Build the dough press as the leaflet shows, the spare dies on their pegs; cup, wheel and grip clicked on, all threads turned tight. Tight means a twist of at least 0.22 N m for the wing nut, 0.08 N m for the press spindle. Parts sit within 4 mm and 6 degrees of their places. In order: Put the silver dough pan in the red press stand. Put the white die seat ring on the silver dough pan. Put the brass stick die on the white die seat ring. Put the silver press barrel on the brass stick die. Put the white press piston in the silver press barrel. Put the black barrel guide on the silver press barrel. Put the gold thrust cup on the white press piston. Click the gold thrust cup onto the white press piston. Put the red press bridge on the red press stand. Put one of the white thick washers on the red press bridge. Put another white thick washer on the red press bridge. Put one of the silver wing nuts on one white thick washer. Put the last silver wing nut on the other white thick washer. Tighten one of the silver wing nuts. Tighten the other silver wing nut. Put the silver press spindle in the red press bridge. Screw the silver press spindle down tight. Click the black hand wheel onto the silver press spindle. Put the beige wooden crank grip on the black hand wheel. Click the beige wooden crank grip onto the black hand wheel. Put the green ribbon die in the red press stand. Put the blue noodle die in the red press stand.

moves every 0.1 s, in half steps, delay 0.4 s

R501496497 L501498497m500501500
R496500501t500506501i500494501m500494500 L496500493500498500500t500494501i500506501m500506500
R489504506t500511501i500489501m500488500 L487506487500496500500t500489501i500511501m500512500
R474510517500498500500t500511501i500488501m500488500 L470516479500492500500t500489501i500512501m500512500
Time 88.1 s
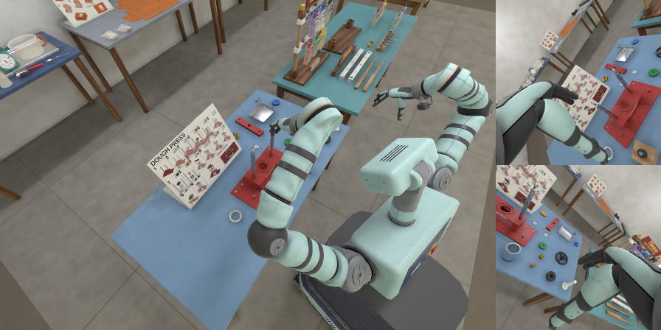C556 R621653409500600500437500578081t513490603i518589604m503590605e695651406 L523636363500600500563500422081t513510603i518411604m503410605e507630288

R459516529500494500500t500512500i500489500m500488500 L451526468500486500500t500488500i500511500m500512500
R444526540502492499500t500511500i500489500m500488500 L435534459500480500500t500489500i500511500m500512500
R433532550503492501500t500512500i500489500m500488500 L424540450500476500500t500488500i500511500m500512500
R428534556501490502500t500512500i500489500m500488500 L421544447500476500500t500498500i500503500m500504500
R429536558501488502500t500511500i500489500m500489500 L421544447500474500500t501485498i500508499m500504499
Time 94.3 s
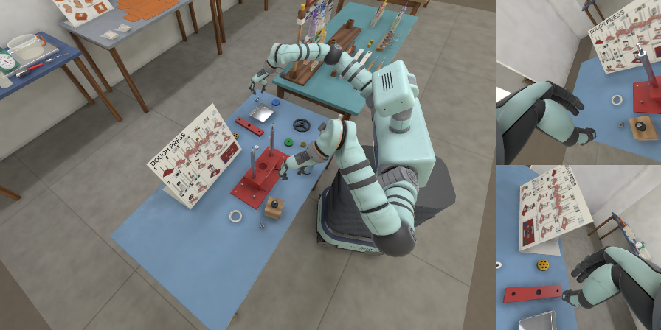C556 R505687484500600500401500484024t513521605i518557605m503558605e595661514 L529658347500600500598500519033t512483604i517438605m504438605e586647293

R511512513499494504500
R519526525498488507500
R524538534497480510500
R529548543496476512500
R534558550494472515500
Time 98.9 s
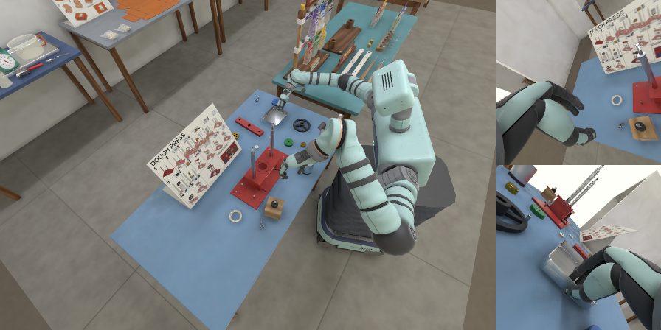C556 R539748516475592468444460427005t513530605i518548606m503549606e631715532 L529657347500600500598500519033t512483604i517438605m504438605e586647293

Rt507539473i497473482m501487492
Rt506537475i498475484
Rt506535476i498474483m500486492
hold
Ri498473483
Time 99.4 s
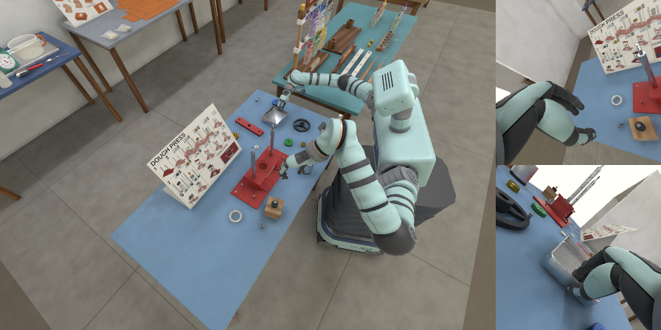C556 R539749516476592468444460427000t513535604i518544605m504545605e631715532 L529657347500600500598500519033t512483604i517438605m504438605e586647293

hold
hold
hold
hold
R502494499
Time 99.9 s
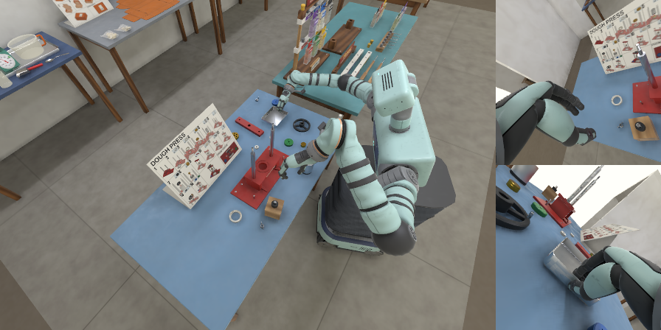C556 R539749516476592468444460427000t513536603i518545605m505546605e631715532 L529657347500600500598500519033t512483604i517438605m504438605e586647293

hold
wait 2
R501484497
R501472497
R502466499t506534477m499485491
R501464497
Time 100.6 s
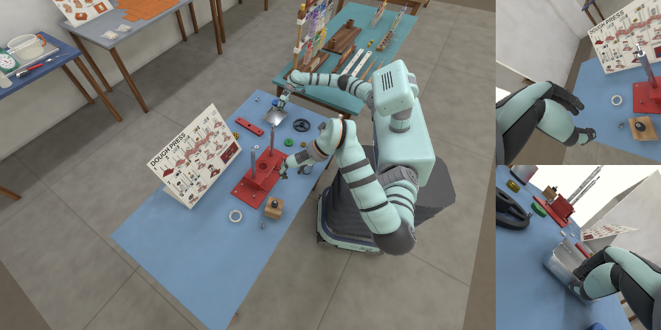C556 R539749516476592468444460427000t513536603i518545605m505546605e631715532 L529657347500600500598500519033t512483604i517438605m504438605e586647293

R497462492499508503500
R492456484501514502500
R483436474500518500500
R475416464500522500500
R470408455500524500500
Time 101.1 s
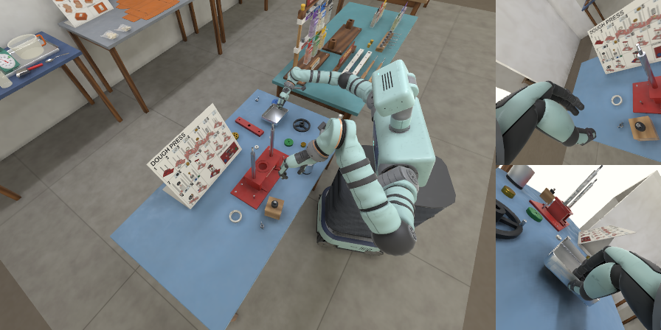C556 R538743516476592469444460427000t513536603i518545605m504546605e631712533 L529657347500600500598500519033t512483604i517438605m504438605e586647293

R467404452500526500500
R464404451500526500500
R462404451500528500500
R462404450502528499500
R461406448500528500500
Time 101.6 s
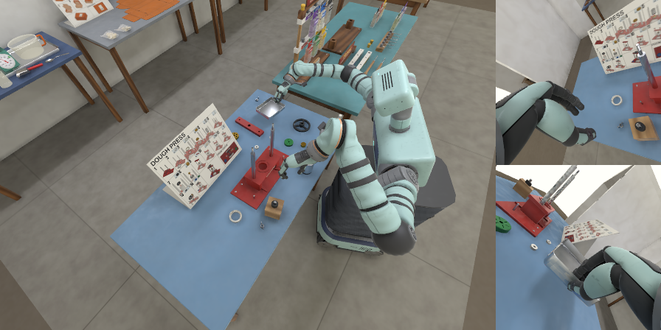C556 R532725508470592474431461439000t513536603i518545605m504546605e632702536 L529657347500600500598500519033t512483604i517438605m504438605e586647293

R461406448500528500500
R461406448500530500500
R461406446500530500500
R461406446500530500500
R461406448502530499500
